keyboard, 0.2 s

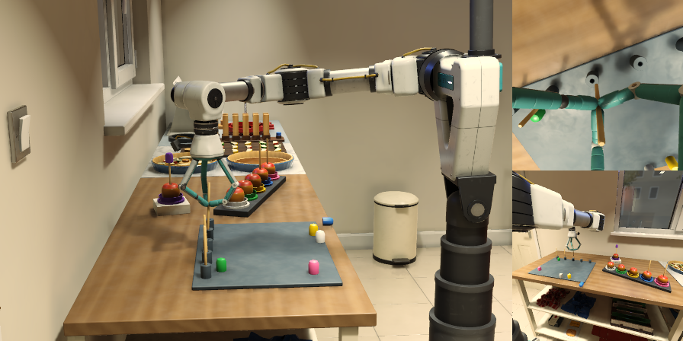R -125 476 1633, 0 100 0, 74 0 67, 2, tips 0 -6 167, 7 4 167, -7 4 167. Base. Camera 1379, 0 22 98, 100 1 0

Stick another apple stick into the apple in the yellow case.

> d8 r16 w40 x2
